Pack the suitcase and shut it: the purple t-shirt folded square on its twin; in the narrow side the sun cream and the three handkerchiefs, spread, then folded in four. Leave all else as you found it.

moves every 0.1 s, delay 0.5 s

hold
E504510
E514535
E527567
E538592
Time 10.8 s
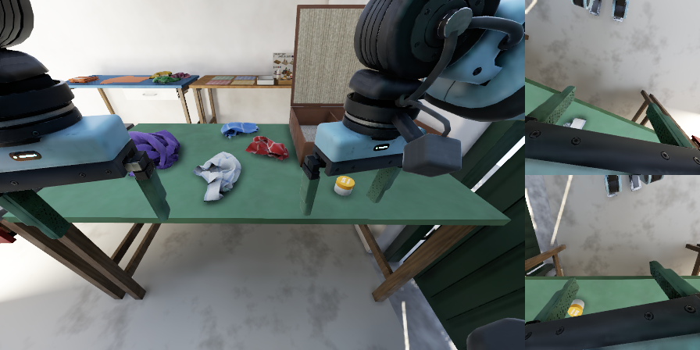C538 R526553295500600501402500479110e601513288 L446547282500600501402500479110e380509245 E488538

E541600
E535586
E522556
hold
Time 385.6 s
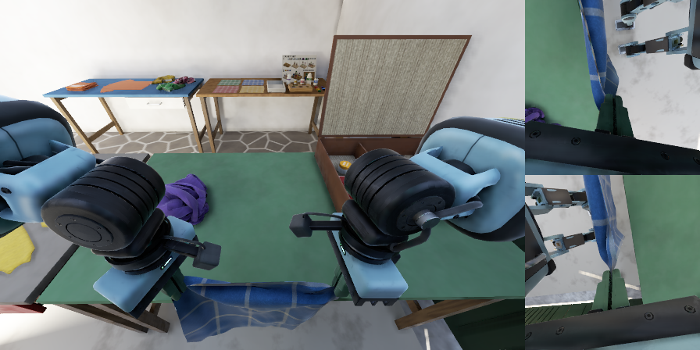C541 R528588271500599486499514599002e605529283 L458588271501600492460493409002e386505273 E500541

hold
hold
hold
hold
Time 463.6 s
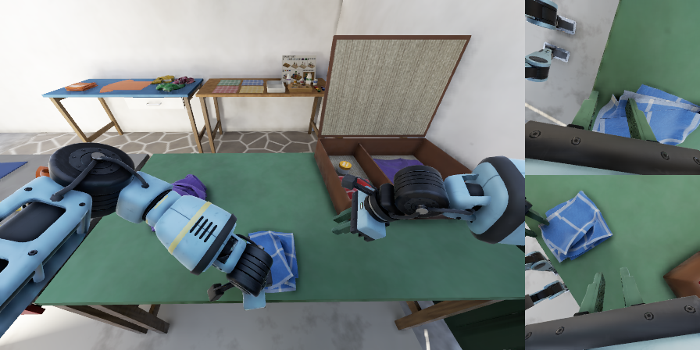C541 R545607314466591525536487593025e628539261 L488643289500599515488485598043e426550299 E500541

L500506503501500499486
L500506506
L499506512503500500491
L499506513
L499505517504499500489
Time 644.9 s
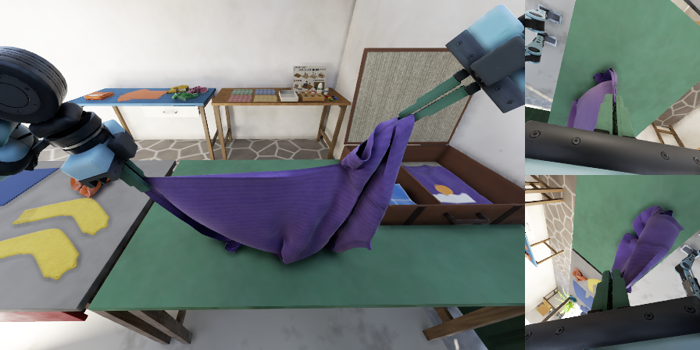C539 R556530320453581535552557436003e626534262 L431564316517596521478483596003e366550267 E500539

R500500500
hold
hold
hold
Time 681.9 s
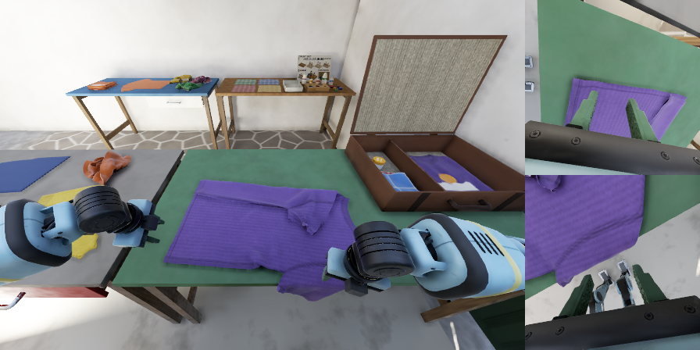C541 R543627285500599511596503473068e620571267 L414622318500595531500469595045e358568248 E500541

R494522496513495498510 L503510494494500500500
R495520497513495498500 L503510495494500500500
R496517498513495498500 L503509495494500501500
R497514498513496498500 L502507496495500500500
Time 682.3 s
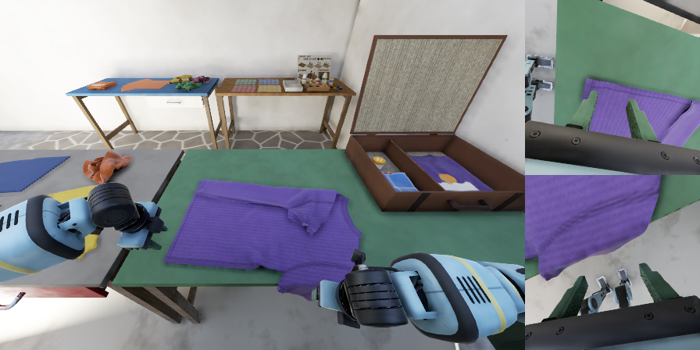C541 R539639278500597523598504482087e617580265 L416626315500598518500482598045e360571252 E500541

R498512498513497499505 L502506498497500500500
R498511498512498499500 L501506498498500500500
R498510499512498498500 L501506498498500500500
R498509499512498498500 L501505498498500500500
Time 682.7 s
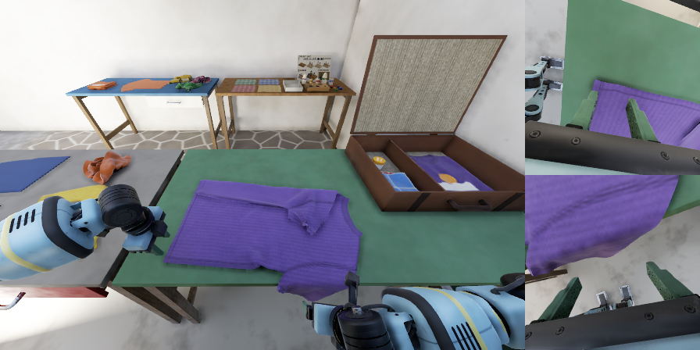C541 R537648276500591541599504491100e613588263 L417630313500600509500491600045e362573253 E500541

R499508499512498498505 L502504498498500500500
R499505499512498498500e493509498 L501503498498500500500
R499503499512498499500 L500502499498500500500
R499501500507498499500 L500501500498500500500
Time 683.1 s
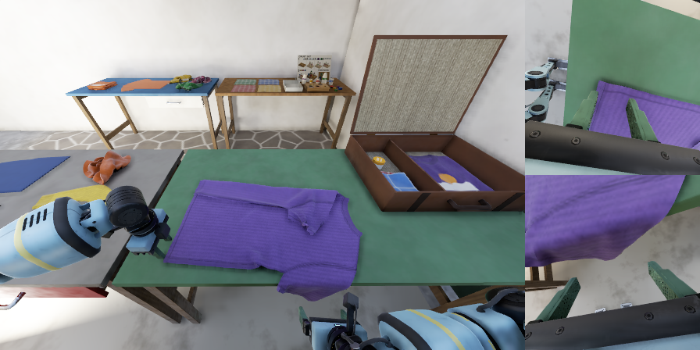C541 R536653276500583555600503495105e611595260 L418633312500600504500496600045e363574255 E500541

hold
R501500500500500500500
hold
hold
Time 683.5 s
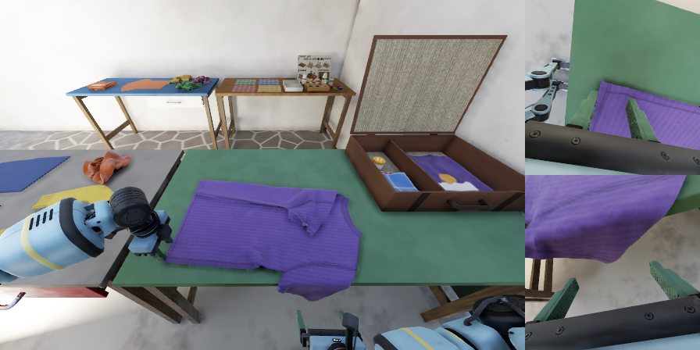C541 R535656275500570571600500499110e607600258 L418634311500600501500499600045e364575256 E500541

R499504507501500500497 L500503499
R499508514502500500493 L501507499
R498510518 L501509499
R498511519501500500497 L501510499
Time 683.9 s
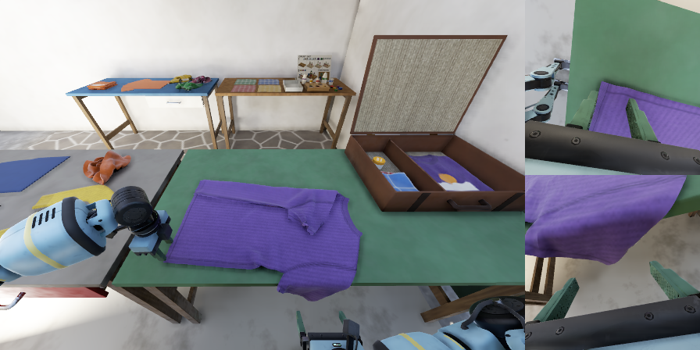C541 R535657275500567574600500501110e606601257 L418635311500600500500500600045e365576256 E500541

R498512518501500500500 L501510499
R499511516501500500500 L501509499
R499510514501500500500 L500509499
R500509511501500500497 L500509500
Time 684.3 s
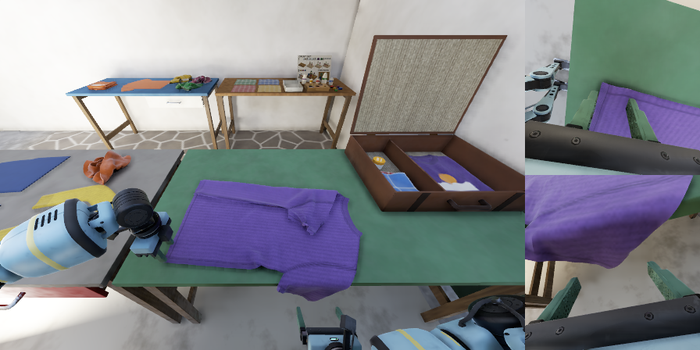C541 R535658278500566575600500501103e606601258 L418636311500600500500500600045e365576256 E500541

R500508509 L500508500
R500507509 L500507500
R500505507 L500505500
R500504504 L500505499
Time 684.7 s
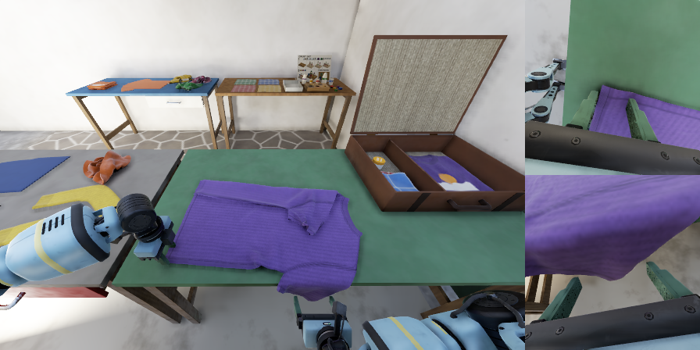C541 R534663286500565576600500500100e605600259 L419640310500600500500500600045e365578256 E500541

hold
hold
R500500501500500500487 L500505499499500500493
L500505500
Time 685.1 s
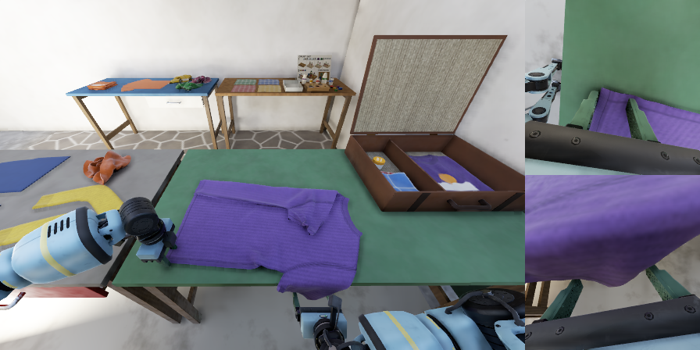C541 R534667291500564577600500500097e604601261 L419644310500600500500500600045e366579256 E500541

hold
hold
R500499500500500500488 L500505499499500500495
L500505500
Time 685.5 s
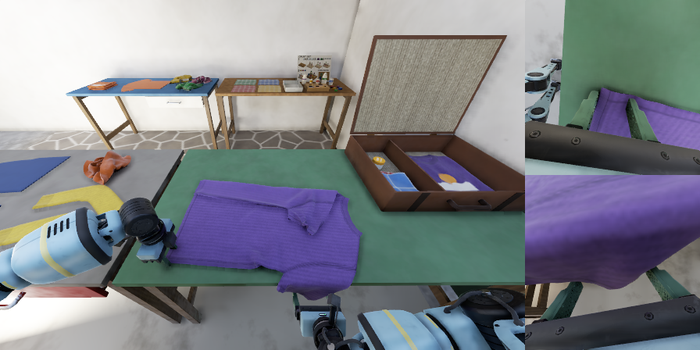C541 R534668291500564577600500500097e603601261 L419644310500600501500499600045e366579256 E500541

R500500501500500500488 L500505500498500500494
Re498498504 L500505502
R499500501500500500490 L500505502499500499495
R499500500499500500490 L500505504
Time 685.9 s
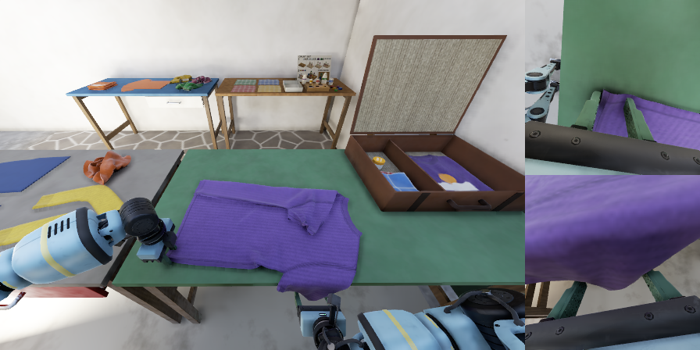C541 R534668291500564577600500500077e603601261 L419644311500600501499499600033e366579256 E500541

R500500499499500500490 L499505504499500500495
R500500500500500500490 L499505505
R500500501500500500490 L500505504499500500495
R499501501500500500490 L500505504
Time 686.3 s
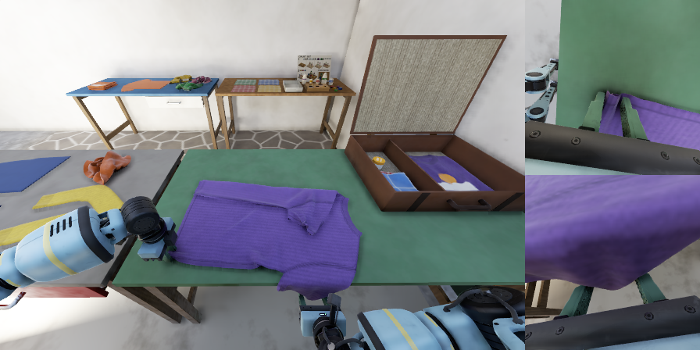C541 R534668292500564577600500500053e603600261 L419644312500600501499499600022e366579256 E500541

R500500501500500500490 L500505504499500500496
R500500500500500500490 L500505504
R500500500500500500490 L500505503
R499500500500500500490
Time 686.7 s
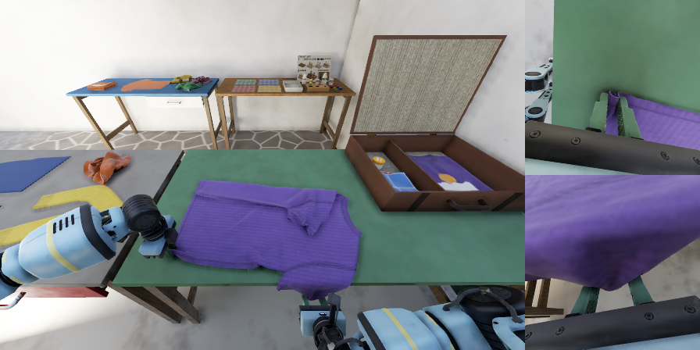C541 R534668291500564577600500500040e603600262 L418644314500600501499499600012e367580257 E500541

R500500501500500500493 L499505501
R500500501500500500495
hold
hold
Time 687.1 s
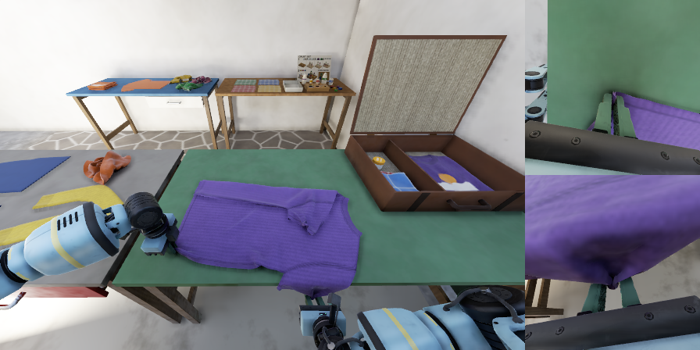C541 R534668291500564577600500500015e603600262 L419644315500600500499500600006e368580258 E500541

hold
hold
hold
hold
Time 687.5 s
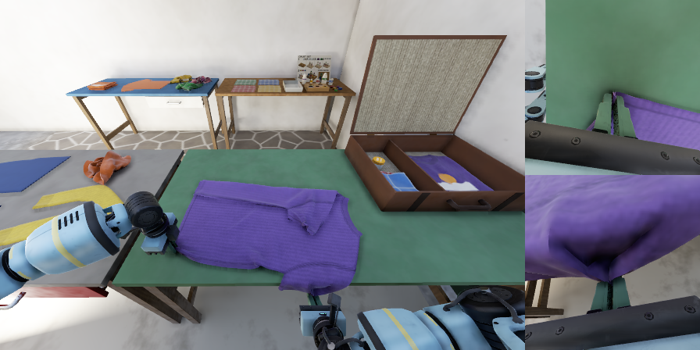C541 R534668291500564577600500500004e603600262 L419644316500600500499500600006e368580259 E500541

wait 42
L500504500
L500503500
L499502500
hold
L500502500
L500502500
R500501500
hold
hold
R500496491496500500500 L500501500
R501492482492500500500 L500500500
R502488480491500500500 L500499501
R503486482490500500500 L500499501
R502486487489500500500 L500498501
R502486491487500500500
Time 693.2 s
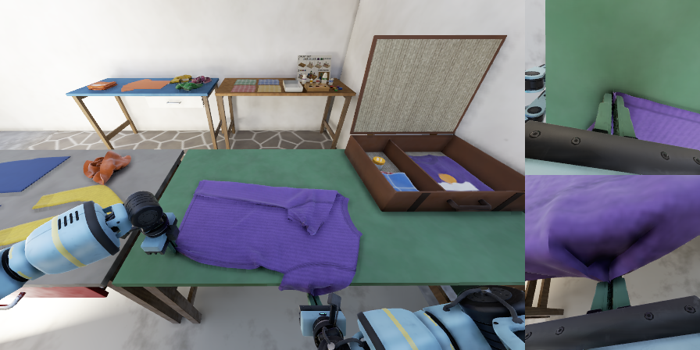C541 R534668291500565576600500500004e603600262 L419643316500600500499500600006e368580259 E500541

R501485494486500500500 L500498501
R501485495486500500500
R501484495486500500500 L500499500
R501484496486500500500 L500499500
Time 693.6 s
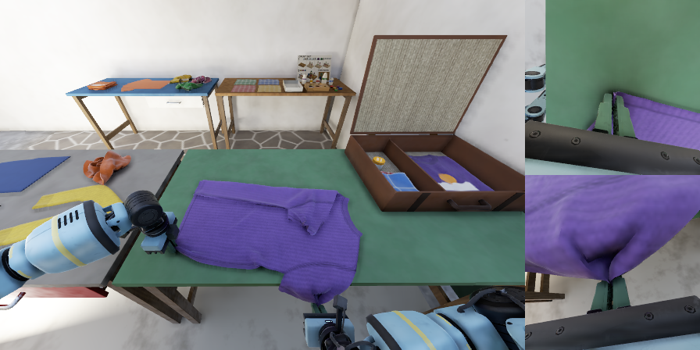C541 R535662283500575566600500500004e607598261 L419643316500600500499500600005e368580259 E500541

R501482497486500500500 L500498501
R500481497486500500500 L500498501
R501480498486500500500 L500498501
R502479499486500500500 L500498501
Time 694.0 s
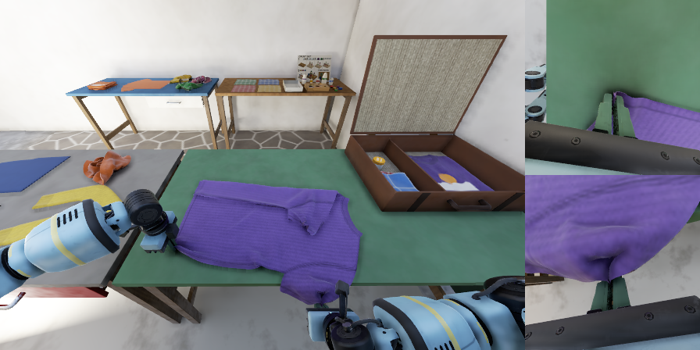C541 R536656280500587549600500500004e610592263 L419642316500600500499500600005e368580259 E500541

R502476501487500500500 L500497502
R501473505488500500500 L500497503
R502470509489500500500 L500496504
R502467513488500500500e501474512 L500495504
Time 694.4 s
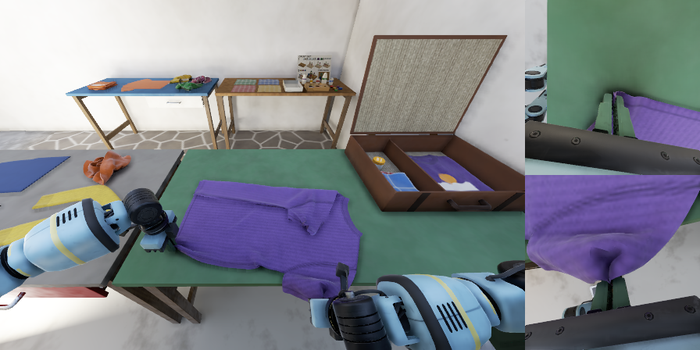C541 R536648278500595530600500500004e612585267 L419641316500600500499500600005e368579259 E500541

R502466516488500500500 L500495505
R502466518488500500500 L500495506
R503469519488500499500 L500495506
R502472520489500500500 L500495506
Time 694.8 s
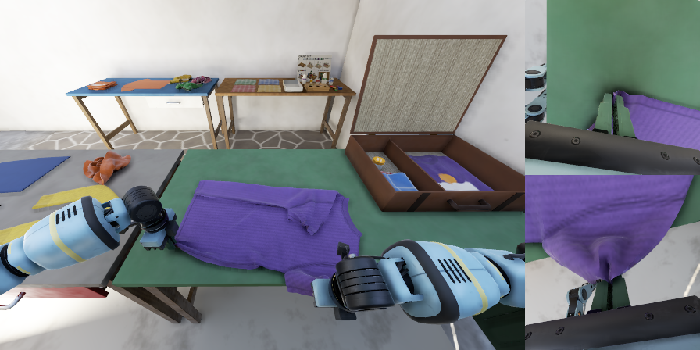C541 R537638279500599514600500500004e614577270 L419640317500600500499500600005e368579260 E500541

R502475521492499500500 L500495507498500500500
R503477523494499500500 L500495508497500500500
R503479527496500500500 L500495510497500500500
R502480530496500500500 L500496511497501500500
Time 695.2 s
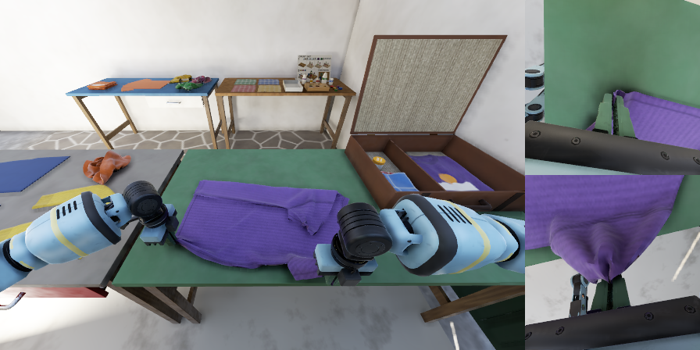C541 R538621287500600494600500500004e614566275 L419637320500600500499500600005e369578261 E500541

R503482531496500500500 L500496511496500500500
R503484532496500500500 L501496511496500500500
R503489533496500500500 L501497510497500500500
R502494532497500500500e485493511 L500498509497500500500
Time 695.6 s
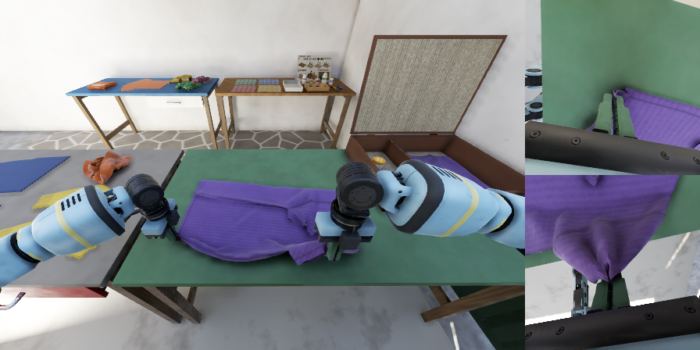C541 R539612296500599483600500501004e611561279 L419636322500600498499502600005e371578264 E500541

R503499531500500500500e488494509 L500499509497500500500
R503504530503500500500e490497507 L501500509498500500500
R503509529504500500500 L501502508498500500500
R503511529505500500500 L500500509498500501500
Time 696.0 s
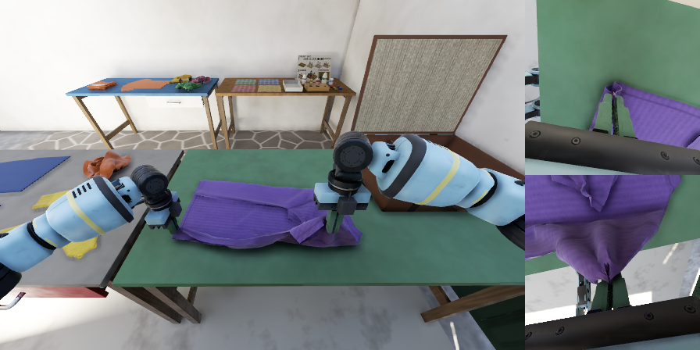C541 R540603311500597476600500501004e607557283 L419633328500600492500508600005e375578269 E500541

R502516529505501500500 L501502508498500501500
R502518529505501500500 L501502508498500500500
R503518528505500500500 L501502507498500500500
R503518526505500500500 L501502507498500500500
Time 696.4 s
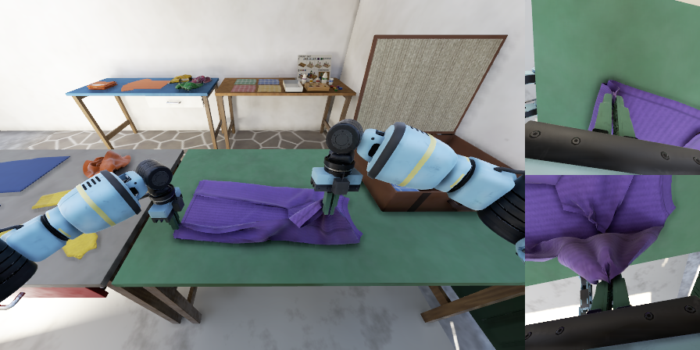C541 R542603324500597476600500501004e601555287 L419633332500599488500512599005e379578272 E500541

R503521525506500500500 L500503507498500500500
R502524525507500500500 L500503508498500500500
R502526525508500500500 L500504508
R502527523508500500500 L501504507499500500500
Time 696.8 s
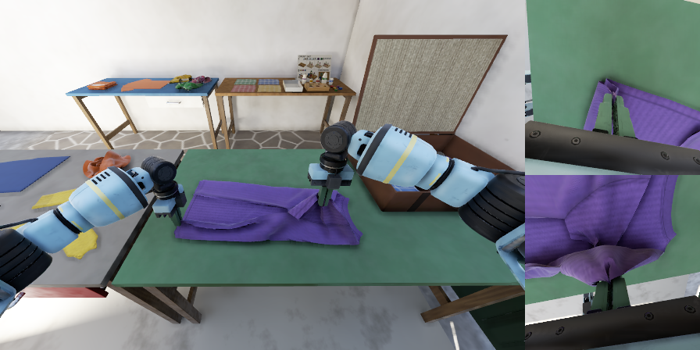C541 R543610337500599483600500500004e596557290 L419634335500599484500516599005e382578276 E500541

R502524519508500500500e495507500 L500504506498500500500
R502519514508500500500 L501503504
R501511508 L501502502
hold
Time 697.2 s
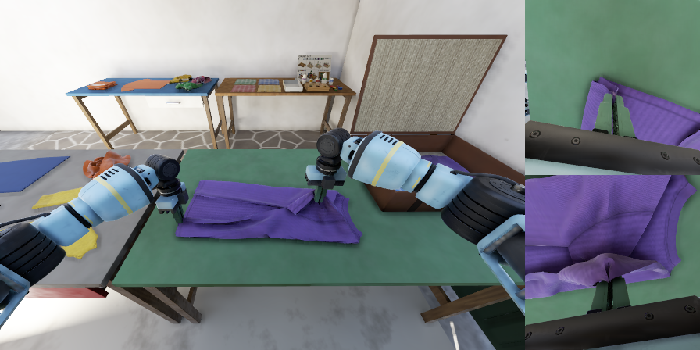C541 R544619348500600492600500500004e591560292 L419635339500598481499519598005e386577279 E500541

R499499501501500500500
R500499500
hold
hold
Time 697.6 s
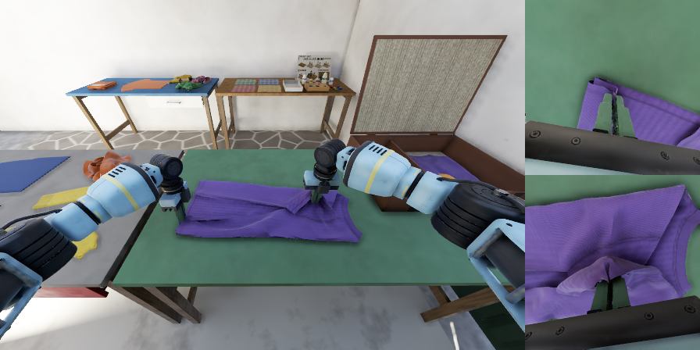C541 R545628356500600502600500501004e589564292 L420636341500598479500521598005e390578281 E500541

hold
hold
R500504497498500500500 L499501501499500500500
R500508495496500500500 L500503503498500500500
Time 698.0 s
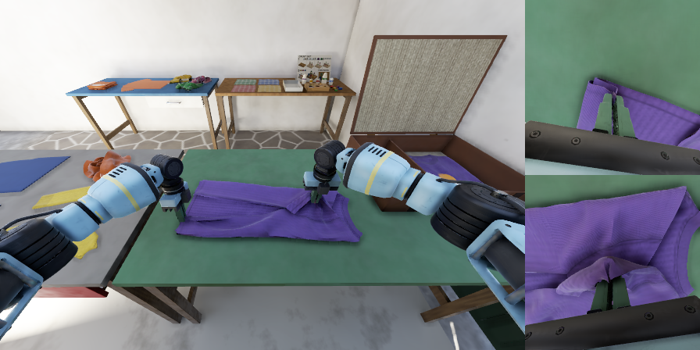C541 R545629356500600503600500501004e589565292 L420637341500598479499521598005e390578281 E500541

R500511493495500500500 L501504504
R500512492495500500500 L500505504499500500500
R500511492496500500500 L499504503498500500500
R500508494496500500500 L500503502
R500504497 L500502501
hold
